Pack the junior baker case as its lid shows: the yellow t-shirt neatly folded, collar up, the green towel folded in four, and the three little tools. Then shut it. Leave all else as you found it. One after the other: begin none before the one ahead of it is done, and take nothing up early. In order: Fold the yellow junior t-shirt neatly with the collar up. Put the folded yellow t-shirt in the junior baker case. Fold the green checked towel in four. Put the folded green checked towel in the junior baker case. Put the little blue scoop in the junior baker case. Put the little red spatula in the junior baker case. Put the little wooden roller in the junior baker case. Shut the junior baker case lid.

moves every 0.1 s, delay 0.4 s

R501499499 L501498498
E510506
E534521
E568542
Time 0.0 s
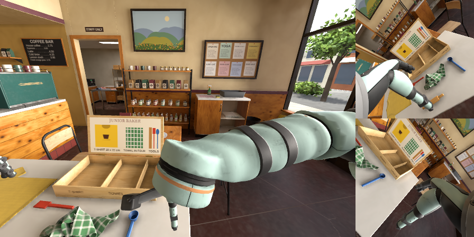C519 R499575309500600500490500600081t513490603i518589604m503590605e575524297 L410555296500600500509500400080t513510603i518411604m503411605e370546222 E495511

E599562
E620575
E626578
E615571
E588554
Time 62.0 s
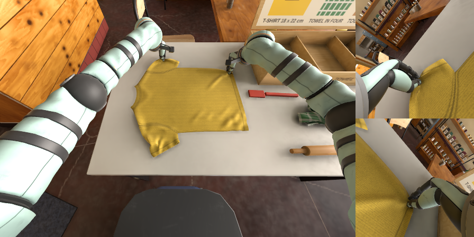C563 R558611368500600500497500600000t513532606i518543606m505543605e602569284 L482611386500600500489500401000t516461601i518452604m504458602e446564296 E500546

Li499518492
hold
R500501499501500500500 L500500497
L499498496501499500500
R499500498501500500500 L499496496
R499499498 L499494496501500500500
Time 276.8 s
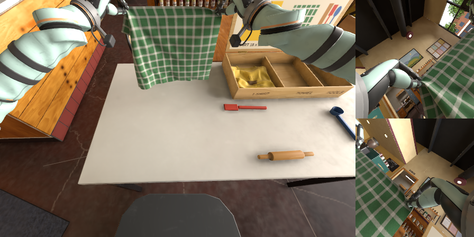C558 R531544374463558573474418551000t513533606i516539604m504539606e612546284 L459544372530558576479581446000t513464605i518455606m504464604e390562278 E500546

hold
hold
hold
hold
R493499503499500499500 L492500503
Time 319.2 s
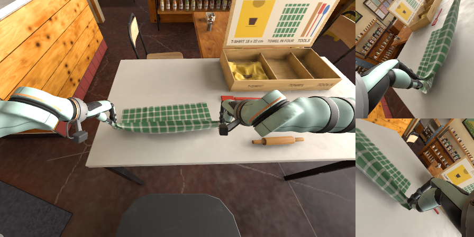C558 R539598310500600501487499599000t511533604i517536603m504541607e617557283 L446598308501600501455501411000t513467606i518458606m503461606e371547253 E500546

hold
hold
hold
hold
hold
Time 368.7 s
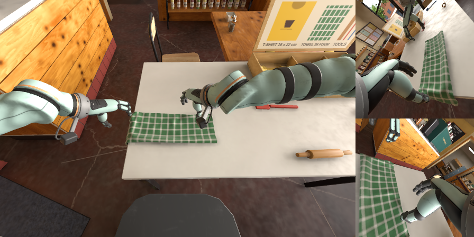C558 R514597318499600508440493580060t512503604i518576605m503576605e600538293 L452597307502600510423508437060t512497605i518425605m504424605e371555248 E500546

R511498497501504500500 L505498500500497500500
R507499498 L503498500
R503499499500501499500
hold
hold
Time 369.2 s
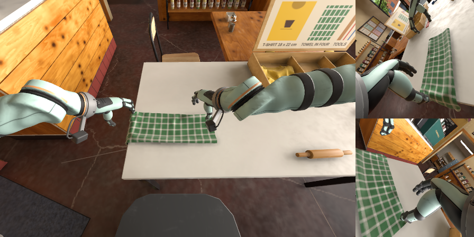C558 R522596317499600510450491586060t512503604i518576605m503576605e606538288 L455596309500599510429507430060t512497605i518425605m504424605e373558253 E500546

hold
hold
R500499500
R499499500 L500499498
hold
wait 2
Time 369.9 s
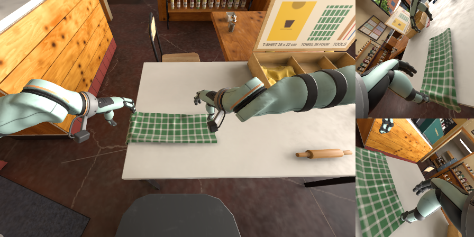C558 R523596317500599510451491587060t512503604i518576605m503576605e607537287 L455596309500599510429507430060t512497605i518425605m504424605e373558254 E500546

B499502498
B496507494
B492514487
B488521480
B484528473
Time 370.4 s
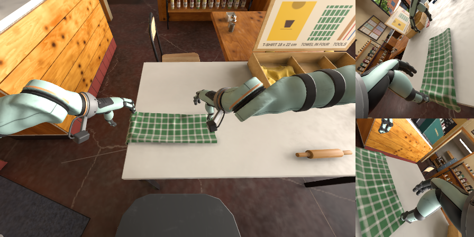C558 R523596317500599510451491587060t512503604i518576605m503576605e607537288 L455596309500599510429507430060t512497605i518425605m504424605e373558253 E500546

B480535467
B477541462
B475547457
B472552452
R498498499500500500500 B470555449
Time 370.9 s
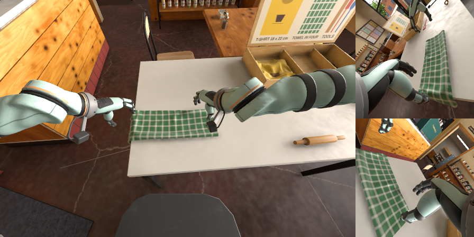C558 R522596317500599510451491587060t512503604i518576605m503576605e607537290 L455596308500599510429507430060t512497605i518425605m504424605e374558253 E500546

B469558446
L499499499 B469559444
B468560444
B468561444
B468560444
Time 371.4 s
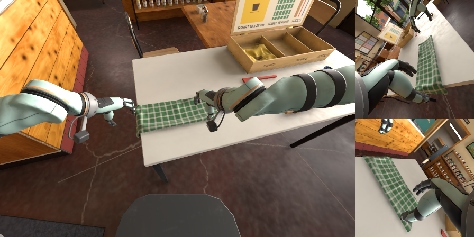C558 R523596317500599510451491587060t512503604i518576605m503576605e608537292 L455596309500599510429507430060t512497605i518425605m504424605e375558253 E500546

B469558446
B471555449
B472552452
B474547457
B478541462
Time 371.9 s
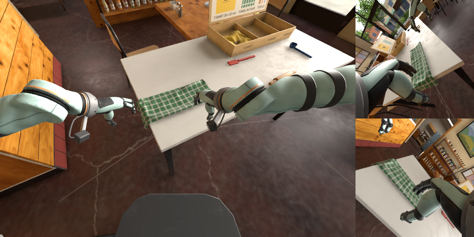C558 R523596317500599510451491587060t512503604i518576605m503576605e609537292 L455596309500599510429507430060t512497605i518425605m504424605e376558253 E500546

B481535467
B484528473
B488521480
B492514487
B496507493
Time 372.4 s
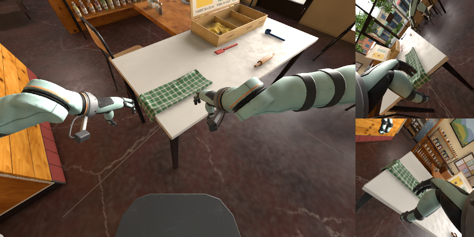C558 R523596318500599510451491587060t512503604i518576605m503576605e609538291 L456596309501599510429508430060t512497605i518425605m504424605e375558254 E500546

hold
hold
hold
hold
hold
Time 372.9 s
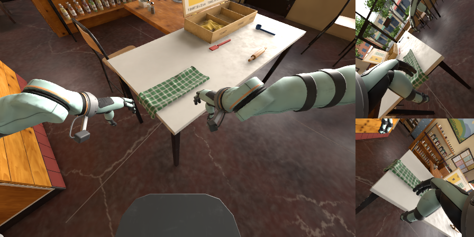C558 R523596317500600510451491587060t512503604i518576605m503576605e607538288 L455596309501599510429507430060t512497605i518425605m504424605e374558254 E500546

hold
R493499500501502500500t500502500i500499500m500499500 L495502504501500498500t500501500i500498500m500499500
R485498501502504501500t500508500i500494500m500493500 L489505509503501496500t500502500m500498500
R479499502502505501500t500512500i500488500m500488500 L485508513504501494500
R476500502502506502500t500503500i500499500m500499500 L484510516505501493500
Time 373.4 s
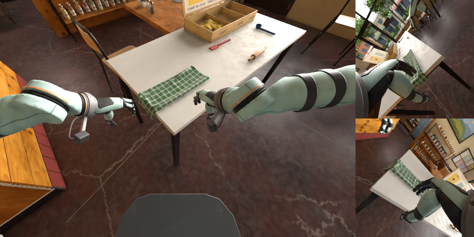C558 R523596317500599510451491587060t512503604i518576605m503576605e607537287 L455596308500599510429507430060t512497605i518425605m504424605e373558253 E500546

R472501503503508502500t501507500i500497500m500499500 L482513519506502492500
R468501504504510502500t500502500i500496500m500496500 L480515521506502490500
R463503505505511503500i500497500m500498500 L478518523508502488500
R460505505505512503500t500507499i500494499m500496499e449509517 L477521523509502488500
R459506506505513503500t500499500i500499500m501500500e446509514 L478523522510502487500e508539490
